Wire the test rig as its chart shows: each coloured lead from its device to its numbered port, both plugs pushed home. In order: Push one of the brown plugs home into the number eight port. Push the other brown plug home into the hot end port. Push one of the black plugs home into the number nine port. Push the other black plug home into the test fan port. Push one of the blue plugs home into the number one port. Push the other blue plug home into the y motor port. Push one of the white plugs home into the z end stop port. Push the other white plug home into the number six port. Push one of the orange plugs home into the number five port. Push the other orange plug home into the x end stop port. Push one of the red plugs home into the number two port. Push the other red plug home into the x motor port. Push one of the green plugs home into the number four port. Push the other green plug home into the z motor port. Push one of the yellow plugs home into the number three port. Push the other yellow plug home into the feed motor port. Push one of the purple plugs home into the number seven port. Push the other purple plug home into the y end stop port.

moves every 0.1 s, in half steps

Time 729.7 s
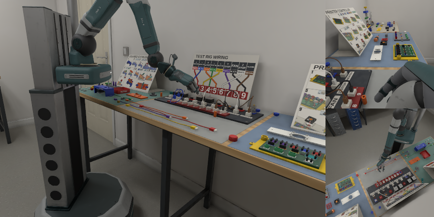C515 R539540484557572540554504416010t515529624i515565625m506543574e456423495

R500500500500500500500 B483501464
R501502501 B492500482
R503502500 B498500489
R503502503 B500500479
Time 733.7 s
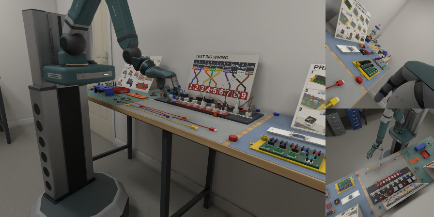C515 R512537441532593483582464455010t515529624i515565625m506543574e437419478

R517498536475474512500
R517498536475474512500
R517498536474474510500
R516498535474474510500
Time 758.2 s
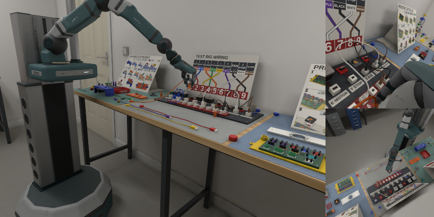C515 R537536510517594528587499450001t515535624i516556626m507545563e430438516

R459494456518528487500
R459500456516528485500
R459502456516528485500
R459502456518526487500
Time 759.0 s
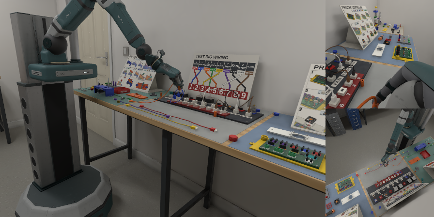C515 R523536494547580537562499422001t515535624i516556626m507545563e421430509

R476502474510516490500
R484502482507510493500
hold
hold
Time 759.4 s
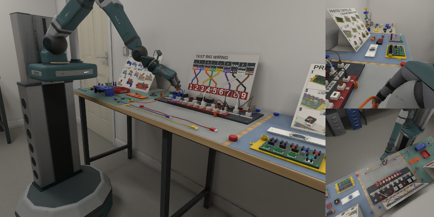C515 R520536491552577537557500418001t515535624i516556626m507545563e420429508

R500500500
hold
B496500496
B484500485
B467501470
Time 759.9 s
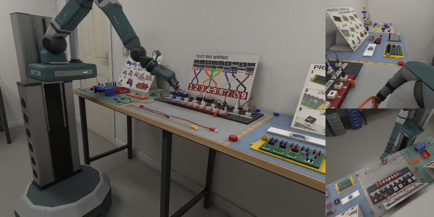C515 R517536489553577536555501417001t515535624i516556626m507545563e418429508

R494496500 B453502457
B447502453
B450502456
R501502499500500500500 B460501464
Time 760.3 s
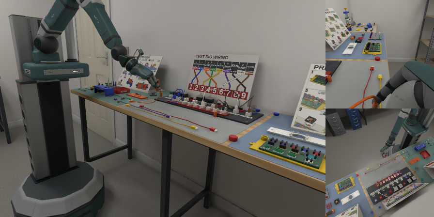C515 R493535482557577528544500410001t515535624i516556626m507545563e399429513

B475501477
R503502497 B490500494
R504502502 B500500512
B502500529
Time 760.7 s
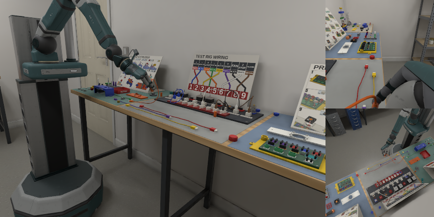C515 R490536483557577528543500410001t515535624i516556626m507545563e394429515

B501500544
R500498503 B499500555
B499500566
R501500501 B499500573
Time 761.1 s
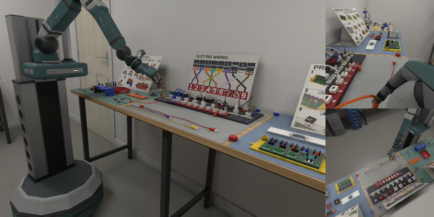C515 R499536511552577537558500418001t515535624i516556626m507545563e398429526

B500500577
R499500501500500500500 B500500577
B500500575
B500500569
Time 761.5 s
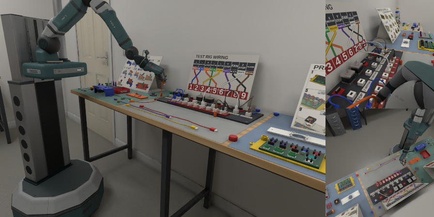C515 R504536549543577548574500433001t515535624i516556626m507545563e402429541

B500500561
B500500549
R500498497 B500500536
B500500520
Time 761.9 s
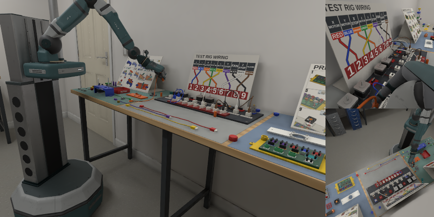C515 R502536572536577553582500443001t515535624i516556626m507545563e403429552

R500500497
R500500497
hold
hold
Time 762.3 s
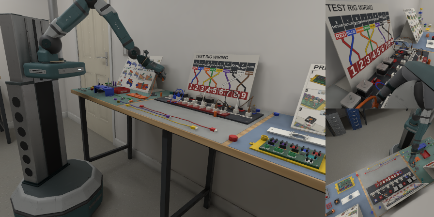C515 R502536572536577553582500443001t515535624i516556626m507545563e403429553

hold
R502500496500500500500
R516500477500504500500
R533500453500508500500
R549500433500512500500
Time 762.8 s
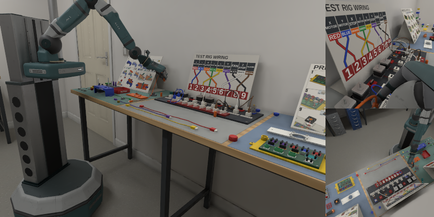C515 R505536569537577552581500441001t515535624i516556626m507545563e404430551

R558500416500514500500
R563500409500516500500
R566498404500516500500
R566498404500516500500
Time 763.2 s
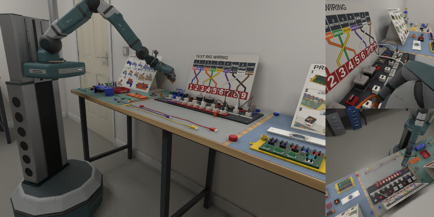C515 R519536551542577548574501433001t515535624i516556626m507545563e410436545

R565500402499514499500
R565500402499514499500
R565502402499514499500
R565508405501514499500
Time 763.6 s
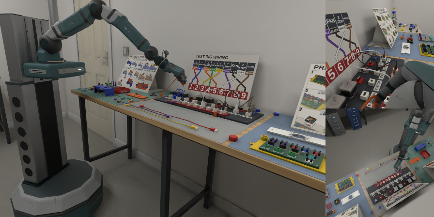C515 R533536532547577543567501426001t515535624i516556626m507545563e416446538

R562522408500512500500
R554540417499510499500
R545554431499508499500
R532554449
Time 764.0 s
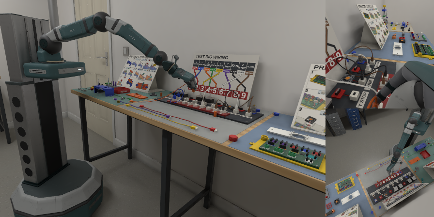C515 R545543516550577540562501421001t515535624i516556626m507545563e422463531

R520546468500504497500
R509528483
hold
R500500497500500500500
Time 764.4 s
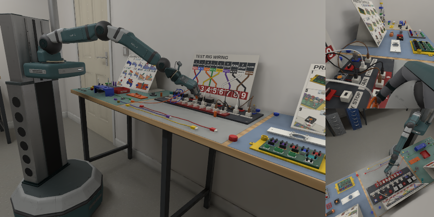C515 R548549511551577539560500420001t515535624i516556626m507545563e424472529

hold
hold
hold
hold
R499498501
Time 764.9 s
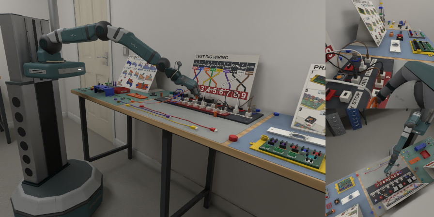C515 R548549511551577539560500420001t515535624i516556626m507545563e424472529

R500498503
hold
hold
hold
R500510508504502499500
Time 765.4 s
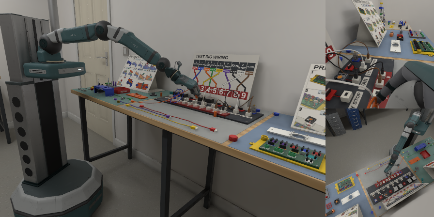C515 R548549512551577539560500420001t515535624i516556626m507545563e424471529

R501522518510504499500
R499530517509504498500
R500528508504502499500
R500520503
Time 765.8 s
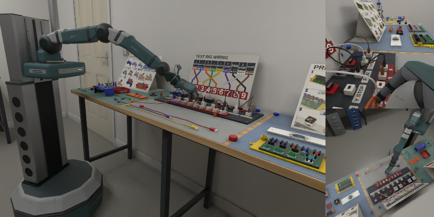C515 R548555514552574541558504419001t515535624i516556626m507545563e425474530

hold
hold
hold
R499502499501502499500
R499506499
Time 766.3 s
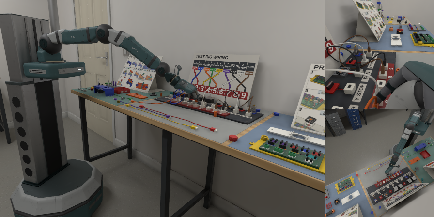C515 R548555515553574541558504419001t515535624i516556626m507545563e425475530

R497510500
R499512501
hold
R500506500500500500500
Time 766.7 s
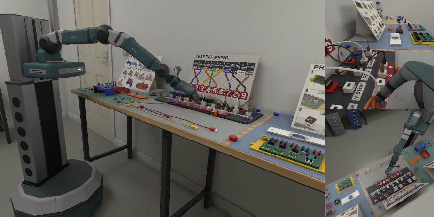C515 R548556515553574541558504419001t516535624i516556626m507545563e425476530

hold
hold
R503508506t501516494i503483493
R507512507t502524490i505475488m500500501
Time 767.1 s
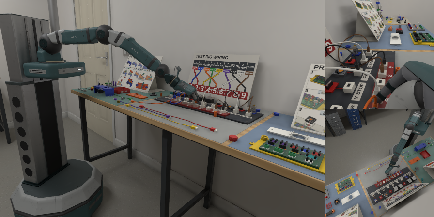C515 R548557515554573542558504419001t516535624i516556626m507545563e425476530

R507512507t502525489i505474487
R503512506
R496514501m500500499
R492514497
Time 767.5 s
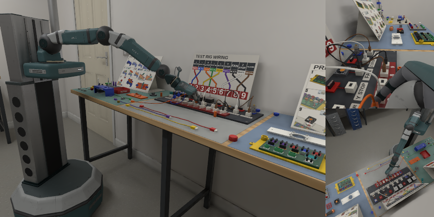C515 R548557515554573542558504419000t516535623i517556626m507545563e426477531

R493516498
R496516501
R501516504
R505518509
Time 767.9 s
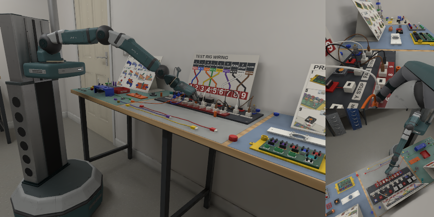C515 R548557515554573541558503419000t517535623i517556626m507545562e426477530

hold
R501518504
R494518500
R490520498
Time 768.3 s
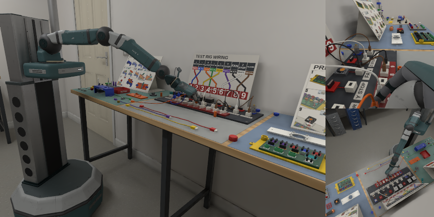C515 R548558515554573542558503419000t517535623i517556625m507545562e426478530

hold
R496522501
R498520504
R500520506
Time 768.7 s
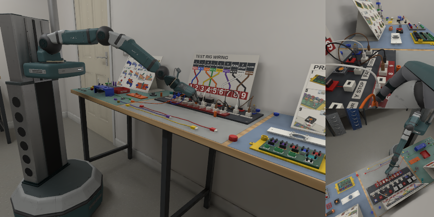C515 R548558515554573541558503419000t517536623i517556626m507545562e426478530

hold
R498516504
R500510503
R500504503
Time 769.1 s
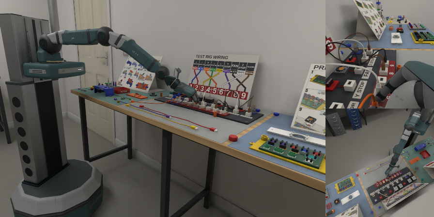C515 R548559515554573542558503419000t517536623i517556626m507545562e426478530

R500502503
hold
hold
R500502503t501512496i502486495
R500500503t501500500i500499500
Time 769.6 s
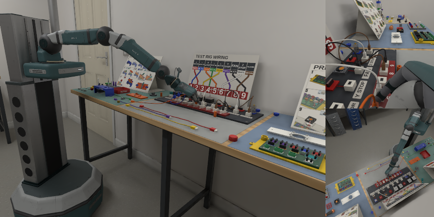C515 R548558515553574542558504419001t516535623i517557626m507545562e426478530

R500500503500500500500t500498500i500502500
Rt500496500i500504500
Rt500495500i500506499m500500502
R499496499i499506499m500497504
